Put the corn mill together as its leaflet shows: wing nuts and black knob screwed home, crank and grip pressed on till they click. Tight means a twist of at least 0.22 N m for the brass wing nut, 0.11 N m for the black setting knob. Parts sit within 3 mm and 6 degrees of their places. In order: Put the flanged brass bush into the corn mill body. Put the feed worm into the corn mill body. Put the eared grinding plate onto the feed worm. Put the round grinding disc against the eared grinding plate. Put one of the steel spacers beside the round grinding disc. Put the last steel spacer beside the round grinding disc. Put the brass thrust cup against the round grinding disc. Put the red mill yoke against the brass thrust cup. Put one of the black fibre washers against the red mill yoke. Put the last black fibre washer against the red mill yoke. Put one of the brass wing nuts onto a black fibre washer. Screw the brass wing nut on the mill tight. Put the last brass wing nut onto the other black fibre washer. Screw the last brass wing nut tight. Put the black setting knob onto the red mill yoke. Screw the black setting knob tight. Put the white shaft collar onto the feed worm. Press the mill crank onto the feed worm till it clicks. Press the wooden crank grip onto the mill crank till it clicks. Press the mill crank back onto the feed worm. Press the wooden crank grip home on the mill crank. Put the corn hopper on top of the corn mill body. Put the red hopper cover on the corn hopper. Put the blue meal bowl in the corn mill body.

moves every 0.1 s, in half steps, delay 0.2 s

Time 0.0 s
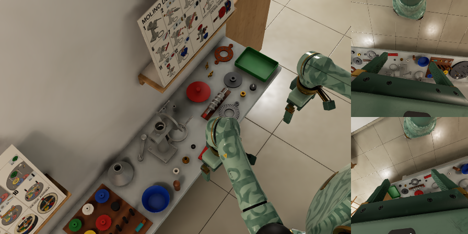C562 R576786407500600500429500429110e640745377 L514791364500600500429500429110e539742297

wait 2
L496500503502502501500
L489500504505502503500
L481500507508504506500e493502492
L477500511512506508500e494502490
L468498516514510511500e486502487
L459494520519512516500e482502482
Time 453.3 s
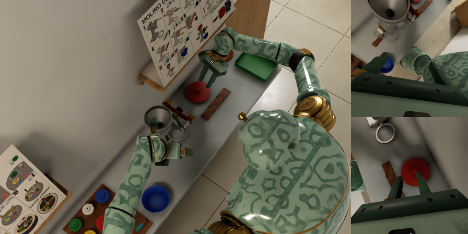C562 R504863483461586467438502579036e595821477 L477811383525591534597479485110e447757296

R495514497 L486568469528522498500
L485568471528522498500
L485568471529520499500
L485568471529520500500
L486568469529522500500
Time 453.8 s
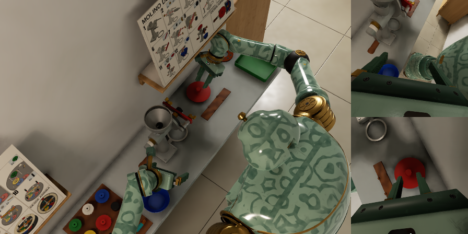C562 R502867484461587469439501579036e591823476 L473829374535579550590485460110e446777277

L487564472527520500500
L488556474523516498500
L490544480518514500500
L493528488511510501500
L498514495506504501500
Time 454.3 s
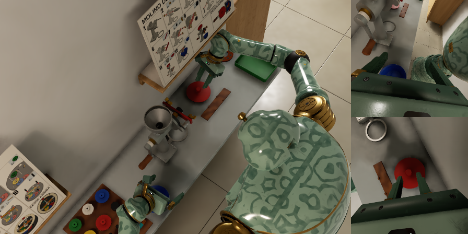C562 R502867484461587469439501579036e591823476 L470846367546565561582496442110e451791264

hold
L501500498
hold
hold
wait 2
L502498501500502500500
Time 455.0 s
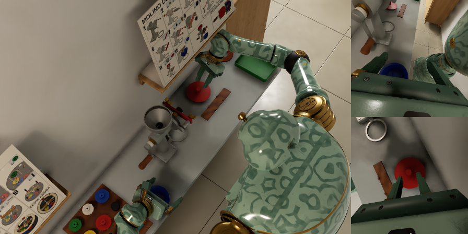C562 R502867484461587469439501579036e591823476 L469849365547562562580499440110e452793263

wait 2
L500500500
hold
R501502498
R496510494
R492518489
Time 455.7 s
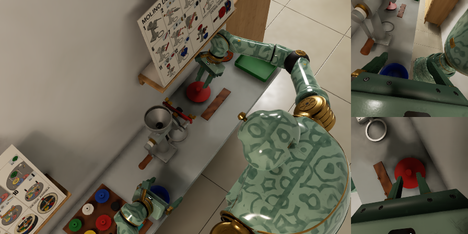C562 R502867484461587469439501579036e591823476 L469849366548562562579499439110e452793263

R486528487
R485534486
R487530489
R492518494
R497506496
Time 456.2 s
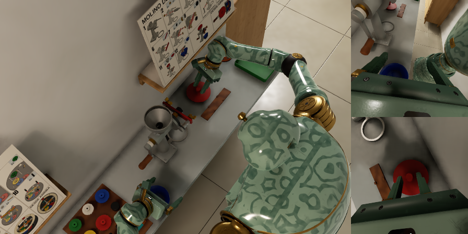C562 R498875481462587469439501579036e589826475 L469849366548562562579499439110e452793263

hold
hold
R500500500500500500464
hold
hold
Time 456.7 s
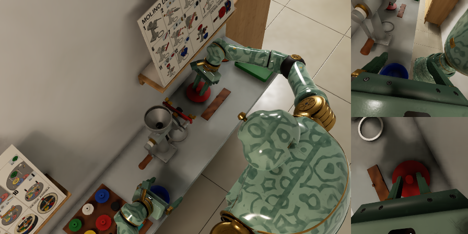C562 R498875481461587469439501579031e588827475 L469849366548562562579499439110e452793263

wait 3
R500488500
R501472498
R507452495500502500500
R518444486500504500500
R542450469500506500500e552488503
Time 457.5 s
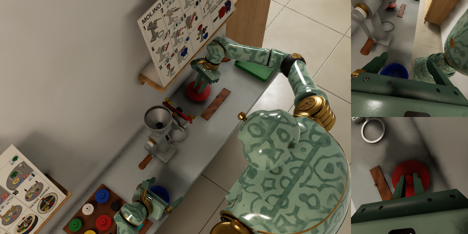C562 R498870480461587470440501580020e589825476 L469849366548562562579499439110e452793263

R565464452501508498500e577490497
R580472441501510498500
R581474437499512497500
R582474435499512497500
R578474435499510497500
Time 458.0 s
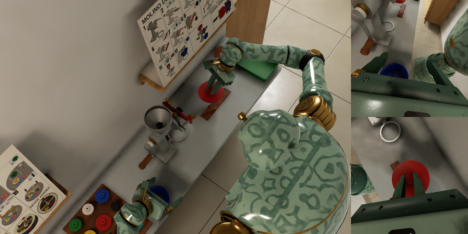C562 R513861470459588474446500584020e604821476 L469849366548562562579499439110e452793263

R557468437498510499500
R527460440498512499500
R489448444498512499500
R459438447500512500500
R443434448500512500500
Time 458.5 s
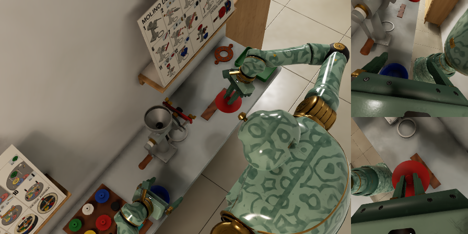C562 R526850452458588479457501590020e620811474 L469849366548562562579499439110e452793263

R437432447499512502500
R435430446499512502500
R437430447500512500500
R436430449500512500500
R436430449499512502500
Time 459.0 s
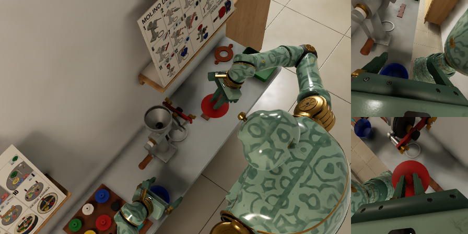C562 R511833439456588484467500594020e597817478 L469849366548563562579499439110e452793263

R437430447499510502500
R437430447499510502500
R437430447499512502500
R438432448499512502500e403446467
R438432448499512502500e414436463 Le499492502
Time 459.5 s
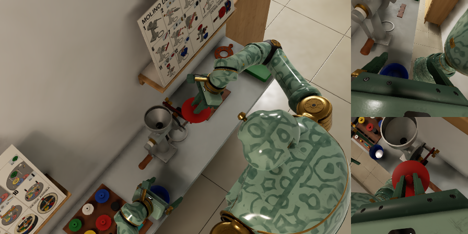C562 R492813424454588490478500598020e559803476 L469849366548563562579499439110e452793263

R439432451499512502500e430424462
R438438459499512502500e439432457
R436452471499512502500
R433482501499512502500
R432510530501510503500e489494490
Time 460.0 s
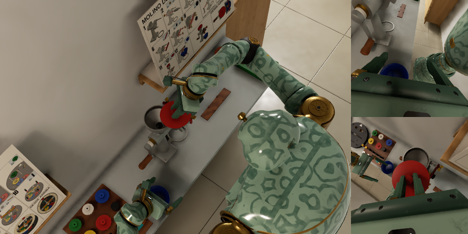C562 R475797412453588495490500600020e539785464 L469849366548562562579499439110e451792264

R444534538500508504500e496512498
R463546531498506504500
R482542518
R497532507
R502518501
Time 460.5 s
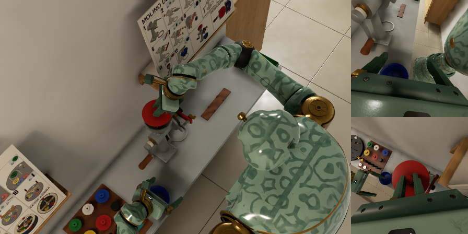C562 R462805418452588498497501600020e537789463 L469849366548562562579499439110e451792264

R502508501
hold
hold
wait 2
R501504498502500501500
R501508498504500502500e505496504
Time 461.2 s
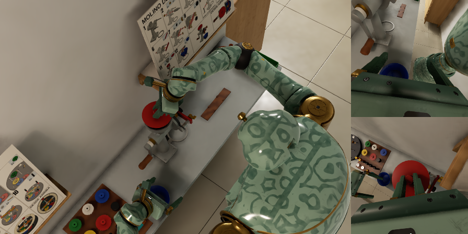C562 R462807419452588498497501600020e538791463 L469849366548562562579499439110e451792264

R503512499e505494504
R503512499502500501500e506496505
R502510501
R500508500
R500508500
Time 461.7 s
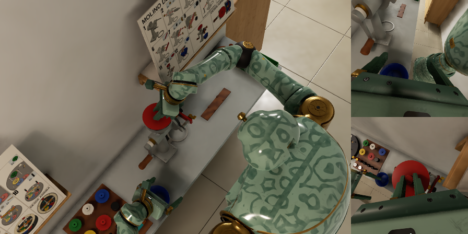C562 R462810419451587500497499600020e539790464 L469849366548562562579499439110e451792264

R501506498
R503504499
hold
hold
hold
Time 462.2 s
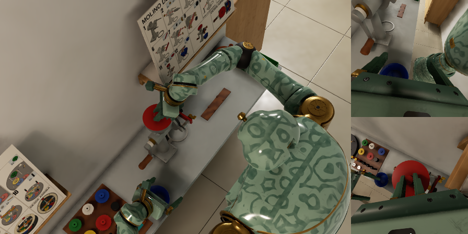C562 R462812418451587500497499600020e539791464 L469849366548562562579499439110e451792264

R500500500
R500504500
R503506499
R503504499
hold
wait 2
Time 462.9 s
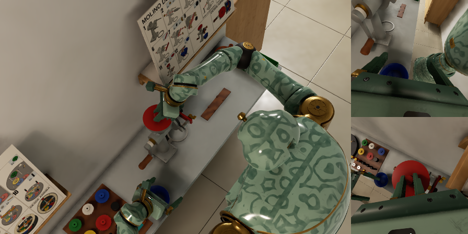C562 R462813418450587499497499600020e539792465 L469849366548562562579499439110e451792264

R500500500501500498512
hold
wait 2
R503496499
R503486499
R500472500
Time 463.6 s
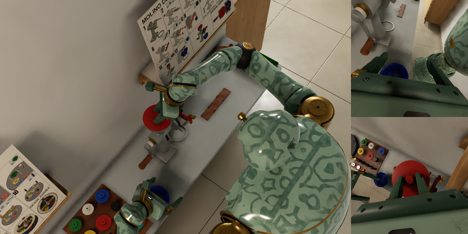C562 R462813418451587500497499600032e539792464 L469849366548562562579499439110e451792264

R500466500
R501468498
R503480499
hold
hold
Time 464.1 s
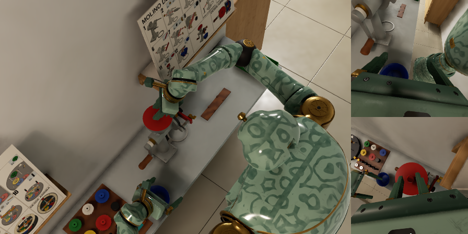C562 R462806418451587500497498600032e538787464 L469849366548562562579499439110e451792264

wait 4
R502500501
hold
hold
hold
R511498492499496502500
R522498482501488503500
R538498467500478504500
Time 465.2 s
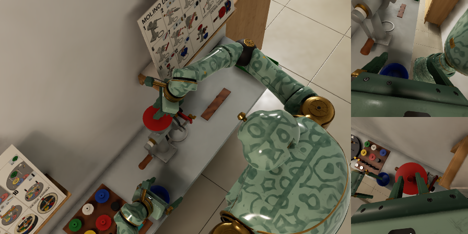C562 R463806418451587499496499600032e539787464 L469849366548562562579499439110e451792264

R553496454500470504500
R561498447501466507500
R564498442501462507500e513524511
R561504443501462507500
R553512446499462506494
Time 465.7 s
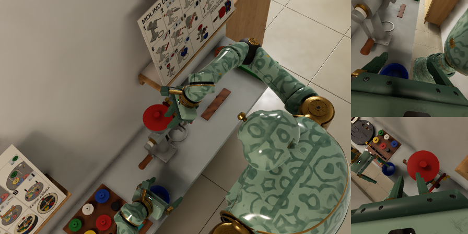C562 R477805406448584486469497595032e543791468 L469849366548562562579499439110e451792264

R534530452500462509500
R517548455499462511495
R499562460501464512500
R489570463500466513500
R486574464501466516500
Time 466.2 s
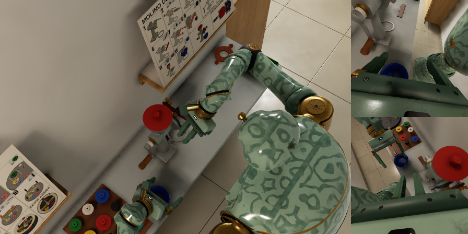C562 R485813395448580470441493581020e545800468 L469849366548562562579499439110e451792264

R488574465501468521500
R489576463501468521500
R486576464501468521500e524576483
R485576466501468521500
R486576464500468522500
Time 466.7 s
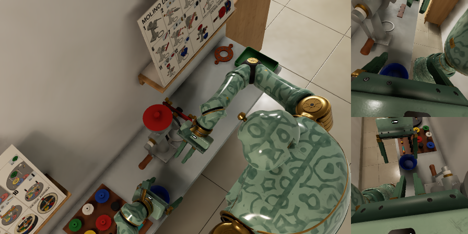C562 R481835384448571453420479557020e549822465 L469849366548562562579499439110e451792264

R488574465500468522500
R488576465499468520500
R488574465499470520500
R487568467500474518500
R485552471501484512500
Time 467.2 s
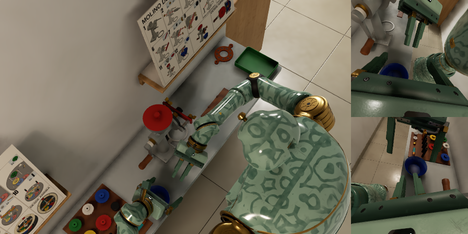C562 R478854375451562439413465534020e554834460 L469849366548562562579499439110e451792264

R485534475502492505500
R488518483501498503500
R495506493
hold
R500500500
